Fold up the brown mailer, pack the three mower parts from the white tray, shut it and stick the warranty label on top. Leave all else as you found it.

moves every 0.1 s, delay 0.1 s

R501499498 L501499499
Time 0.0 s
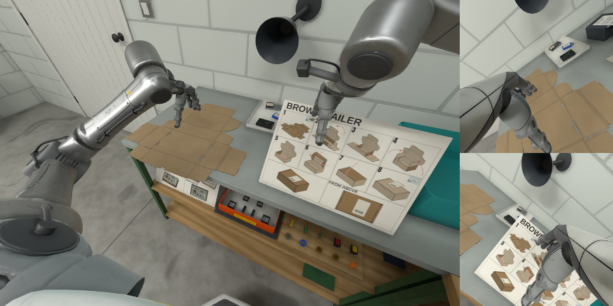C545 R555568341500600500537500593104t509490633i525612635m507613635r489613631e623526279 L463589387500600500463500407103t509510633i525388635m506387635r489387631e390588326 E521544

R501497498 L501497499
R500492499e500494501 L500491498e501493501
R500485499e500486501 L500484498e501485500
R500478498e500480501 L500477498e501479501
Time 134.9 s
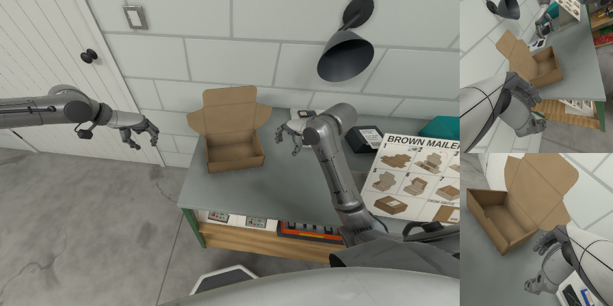C552 R558634367500600499456501590063t512511634i525590636m507590635r489544571e591634280 L426620355500600500413500451034t514475634i525424636m507424635r489457572e359536277 E487551

R534509538501518499500
R539508533501519499500
R543508529501519499500
R545508526502518499500
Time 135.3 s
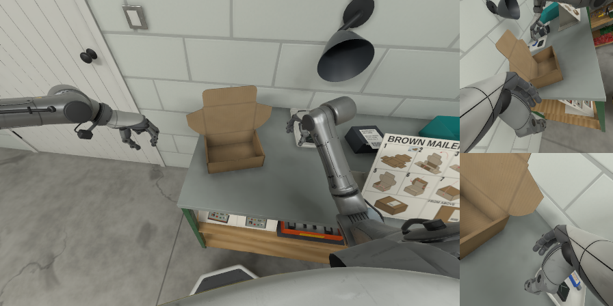C552 R575639384500600499485501599063t512511634i525590636m507590635r489544571e591632286 L426620355500600500413500451034t514475634i525424636m507424635r489457572e359536276 E487551

R547507524502517499500
R548507522501517500500
R548508522501517500500
R545507520501517499500
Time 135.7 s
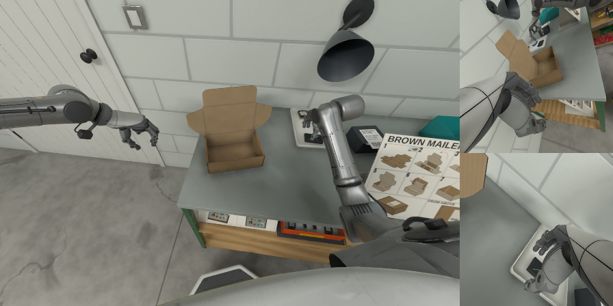C552 R593642393499600499506501600063t512511634i525590636m507590635r489544571e593628290 L426620355500600500413500451034t514475634i525424636m507424635r489457572e359536276 E487551

R528504512501511499500
R510500504
hold
hold
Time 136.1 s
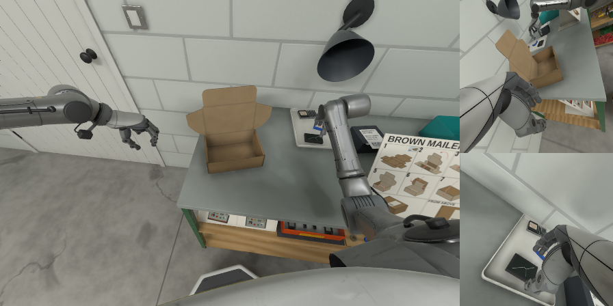C552 R603644397499600500519500598063t512511634i525590636m507590635r489544571e594627292 L426620355500600500413500451034t514475634i525424636m507424635r489457572e358536276 E487551

hold
hold
R500513504500500499500
R500526508
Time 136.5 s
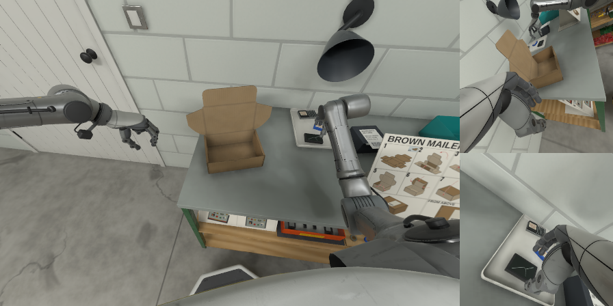C552 R603646398500600500519500598063t512511634i525590636m507590635r489544571e593627292 L426620355500600500413500451034t514475634i525424636m507424635r489457572e359536276 E487551

R500529507
R500525503
R500522500
R499519499
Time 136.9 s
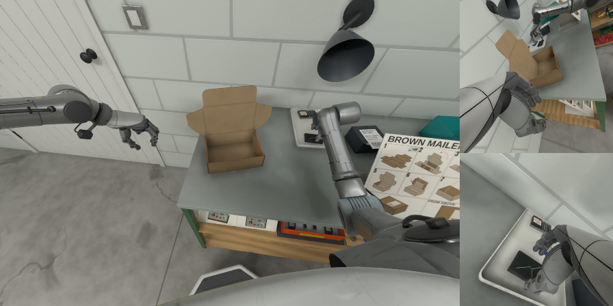C552 R603658400500600500519500598063t512511634i525590636m507590635r489544571e591629291 L426620355500600500413500451034t514475634i525424636m507424635r489457572e359536276 E487551

R500512499
hold
R500499499
hold
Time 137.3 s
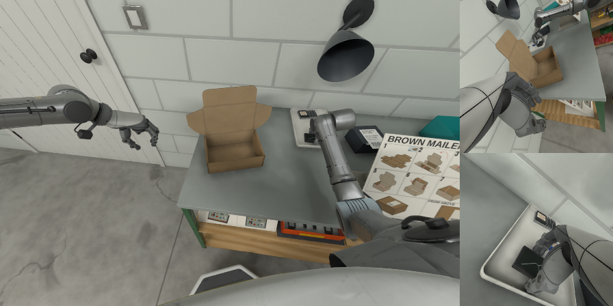C552 R603661400500600500519500598063t512511634i525590636m507590635r489544571e591630290 L426620355500600500413500451034t514475634i525424636m507424635r489457572e359536276 E487551

hold
hold
hold
R500498499
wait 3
Rt501504500i500497500m500497500
Rt501506500i500495500m500495500
Rm500495500
Rt501504500i500495500m500495500
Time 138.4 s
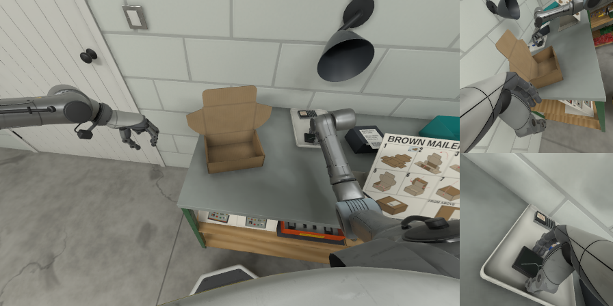C552 R603661400500600500519500598055t513516634i525586636m507587635r489544571e591630291 L426620355500600500413500451034t514475634i525424636m507424635r489457572e359536276 E487551

Rt501504500i500495500m500495500
Rt501504500i500495500m500495500
Rt500504499i500498499m500499499
Rt501514498i500495499m500495499r500500497
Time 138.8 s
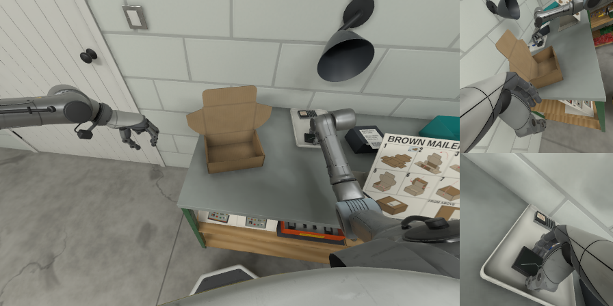C552 R603661400500600500519500598049t513517634i526582636m507583635r489544571e591630291 L426620355500600500413500451034t514475634i525424636m507424635r489457572e359536276 E487551

Rt502523495i499490498m500491497
Rt502525495i499488498m499489497r500500497
Rt502525495i499486498m499487497r500500497
Rt502524495r500500497
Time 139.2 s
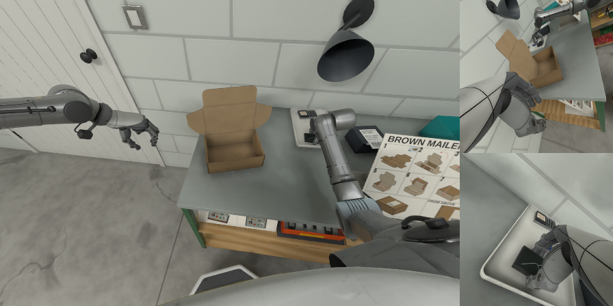C552 R603661400500600500519500598047t513519634i526582635m507582635r489544567e591630290 L426620355500600500413500451034t514475634i525424636m507424635r489457572e359536276 E487551

Rt502524495r500500497
Rt502525494r500501497
Rt502525494r500501497
R499491499t502525495r500501497
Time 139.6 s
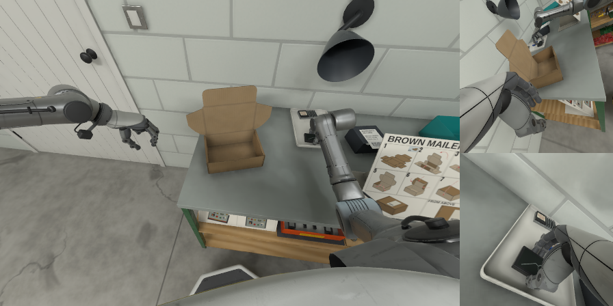C552 R603661400500600500519500598047t513519634i526582635m507582635r489545563e591630290 L426620355500600500413500451034t514475634i525424636m507424635r489457572e359536276 E487551

R499478499t502525495r500501497
R495466497500499500500t502525495
R487459493500497500500t502525494r500501499
R475461487500493500500t502525494
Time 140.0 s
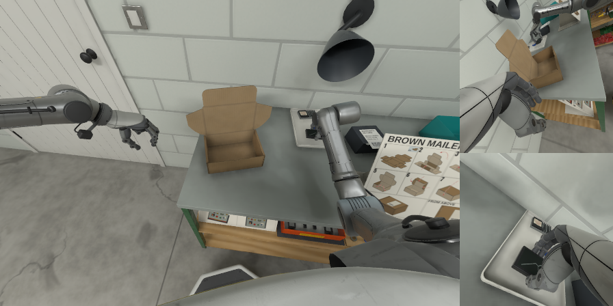C552 R599647399501600501516499599047t513519634i526582635m507582635r489546561e592628292 L426620355500600500413500451034t514475634i525424636m507424635r489457572e359536276 E487551

R463470480500489500500t502525494
R455480474499485501500t502525495
R452487472499482501500t502525495
R452491471499481500500t502525495
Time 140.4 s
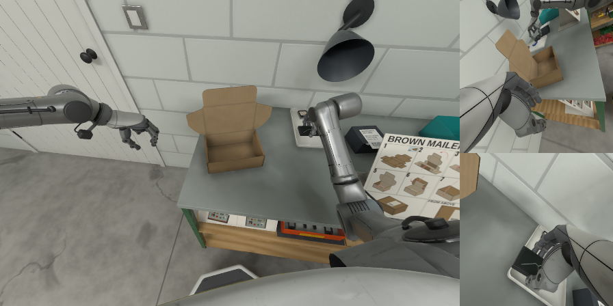C552 R583639390501600501497499600047t513519634i526582635m507582635r489546561e591631288 L426620355500600500413500451034t514475634i525424636m507424635r489457572e359536276 E487551

R452492470499480500500t502525494
R455491468499480501500t502525494m500488497e493507491
R460490466499480501500t502525494
R460491471499480501500t502525495i498487498
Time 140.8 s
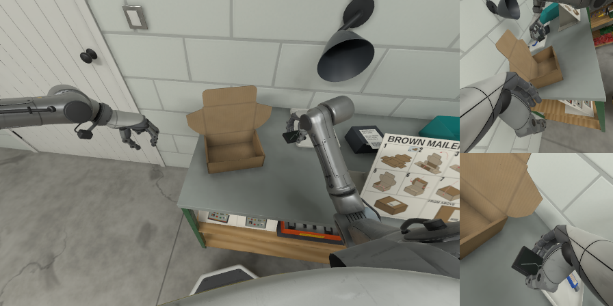C552 R562635376501600501465500594046t513519634i526582635m507582635r489546561e589634284 L426620355500600500413500451034t514475634i525424636m507424635r489457572e359536276 E487551

R458495482499480501500t502525495
R453499493499480501500t502525495
R448500501499481501500t502525494
R446501505499481501500t502525494
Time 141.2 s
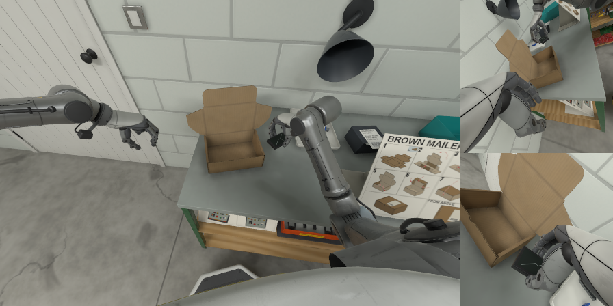C552 R544635374501600500443500582047t513519634i525582636m507582635r489546561e586633288 L426620355500600500413500451034t514475634i525424636m507424635r489457572e359536276 E487551

R445502506500480501500t502525494
R445501507500480501500t502525494e475493525
R445501507500481501500t502525494e473492526
R457501505500485501500t501525494e479493521
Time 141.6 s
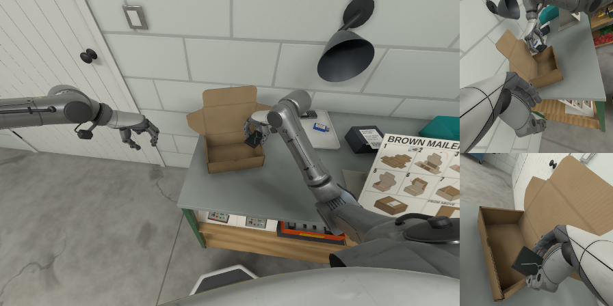C552 R518636377501600499420501560046t513519634i525582636m507582635r489546561e577630298 L426620355500600500413500451034t514475634i525424636m507424635r489457572e359536276 E487551

R479500502t501525494
R495499500501498501500t501525494
Rt501525494
Rt501525494
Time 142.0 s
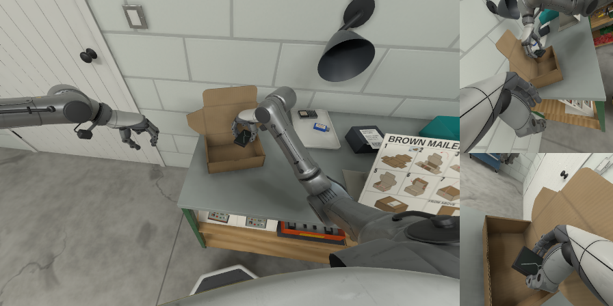C552 R515636378500600500418500557046t513519634i525582636m507582635r489546561e574629301 L426620355500600500413500452034t514475634i525424636m507424635r489457572e359536276 E487551

Rt501525494
Rt501525494
Rt501525494
Rt501525494
R501499499t501525494
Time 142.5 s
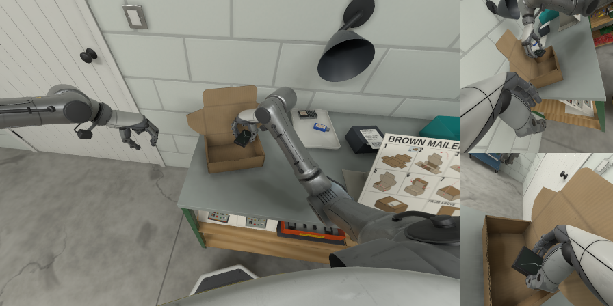C552 R515636378500600500418500557046t513519634i525582636m507582635r489546561e574629301 L426620355500600500413500451034t514475634i525424636m507424635r489457572e359536276 E487551

Rt501525494
Rt501525494
R501502499t501525494
R501515499t501525494
R500528499t501525494
R500534499t501525494
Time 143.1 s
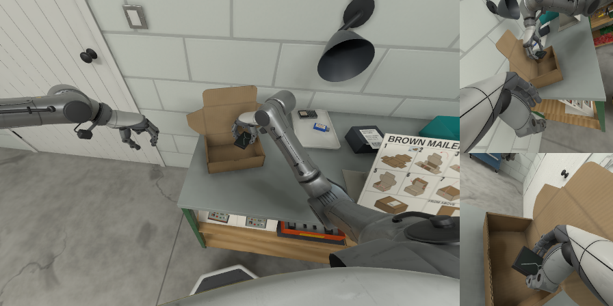C552 R515643378500600500418500557046t513519634i525582636m507582635r489546561e574631298 L426620355500600500413500451034t514475634i525424636m507424635r489457572e359536276 E487551

R501535499t501525494
R501533499t501525494
R501529499t501525494
R500522499t501525494
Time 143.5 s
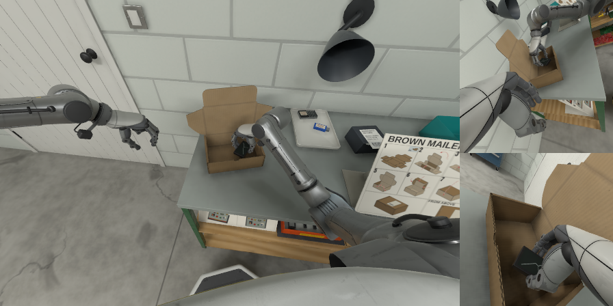C552 R515657378500600500418500557046t513519634i525582636m507582635r489546561e575634293 L426620355500600500413500451034t514475634i525424636m507424635r489457572e359536276 E487551

R500516499t501525494
Rt501525494
R501501499t501525494
Rt501525495
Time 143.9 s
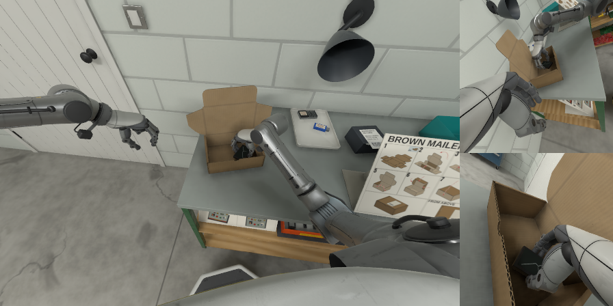C552 R515661378500600500418500557047t513519634i525582636m507582635r489546561e575635291 L426620355500600500413500451034t514475634i525424636m507424635r489457572e359536276 E487551

Rt501525495
Rt500519496i499490498m500491497
Rt500507499i500497499m500497499
Rt500500499i500501500m500501500
Rt500499500
Ri500501500m500501500
Rt500499500
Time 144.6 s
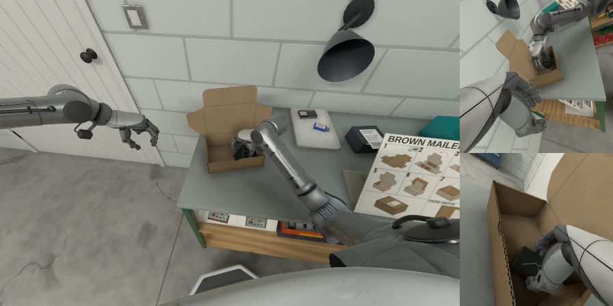C552 R515662378500600500418500557051t513517634i526584635m507584635r489546561e575635291 L426620355500600500413500451034t514475634i525424636m507424635r489457572e359536276 E487551

Rt500498500i500503500m500503500
Rt499494500i500506500m500506500r500499503
Rt499495500r500498506
Rr500497507
R500495499r500499506
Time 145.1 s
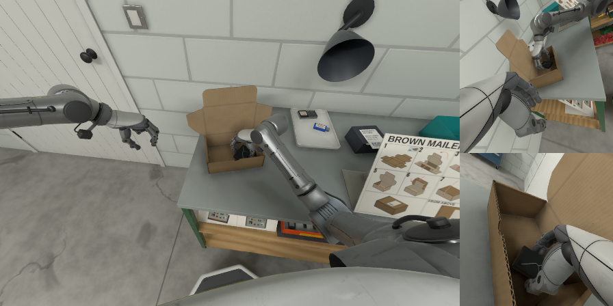C552 R515662378500600500418500557062t512512634i526589635m507590635r489544566e575635291 L426620355500600500413500451034t514475634i525424636m507424635r489457572e359536276 E487551

R500476499t500501500r500500504
R501455499t500501500r500500503e497491516
R502444499500501500500
R507445498500503500500
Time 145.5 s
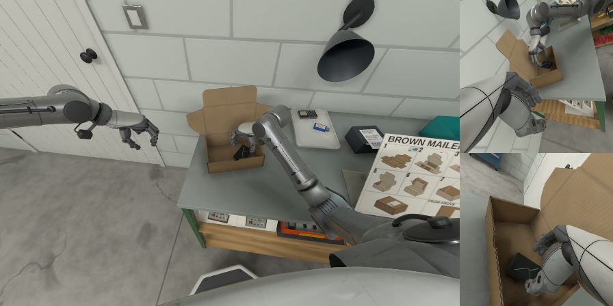C552 R515646378500600501418500557062t512512634i526590635m507590635r489543571e574632296 L426620355500600500413500451034t514475634i525424636m507424635r489457572e359536276 E487551

R524460495499508500500
R542476493499514500500
R552490491500518500500
R556496491500519500500e519507478
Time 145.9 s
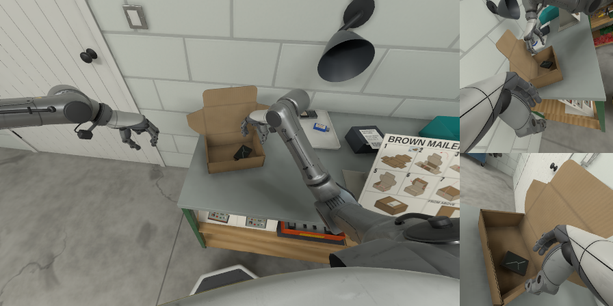C552 R530634375500600501430499571062t512512634i526590635m507590635r489543571e581631294 L426620355500600500413500451034t514475634i525424636m507424635r489457572e359536276 E487551

R556500491499519500500
R554501494499519499500
R551502498500519499500
R548503505500520499500
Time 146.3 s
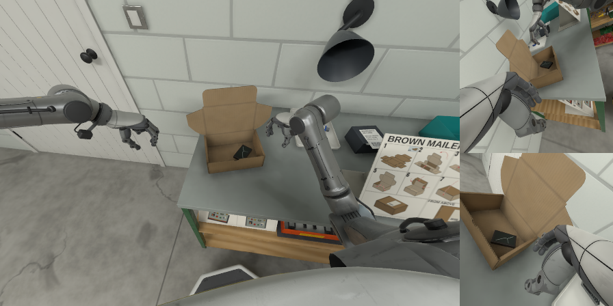C552 R555635373500600500456500590062t512512634i526590635m507590635r489543571e589634284 L426620355500600500413500451034t514475634i525424636m507424635r489457572e359536276 E487551

R543506518500520499500
R539508530500519499500
R539508535500519499500
R542507536501520499500
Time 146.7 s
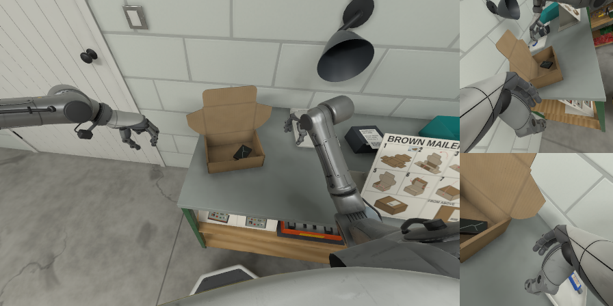C552 R573638385500600499483501599062t512512634i526590635m507590635r489543571e590632287 L426620355500600500413500451034t514475634i525424636m507424635r489457572e359536276 E487551

R544507534501519499500
R545506533501519499500
R545505533501519499500
R545505533501519499500
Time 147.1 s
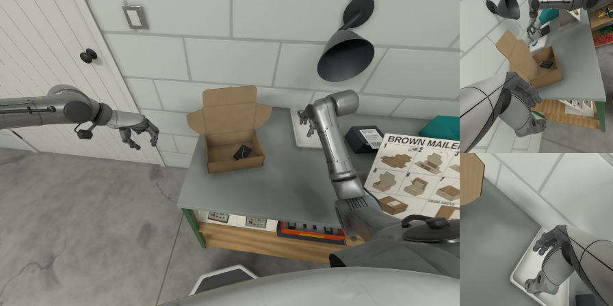C552 R592641400499600499511501599062t512512634i526590635m507590635r489543571e591627295 L426620355500600500413500451034t514475634i525424636m507424635r489457572e359536276 E487551

R545505533501519499500
R546505533501519499500
R545505533501519499500
R542504530501517499500
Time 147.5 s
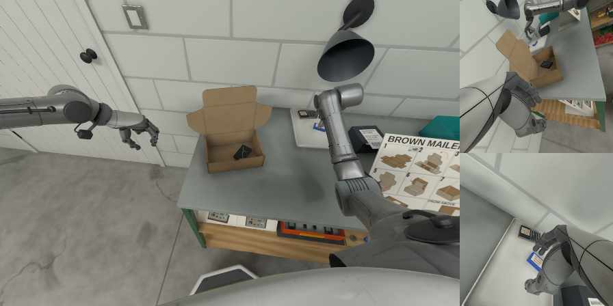C552 R609643412499600499535502594062t512512634i526590635m507590635r489543571e591619306 L426620355500600500413500451034t514475634i525424636m507424635r489457572e359536276 E487551

R527502518501511499500
hold
hold
R499498499501500499500
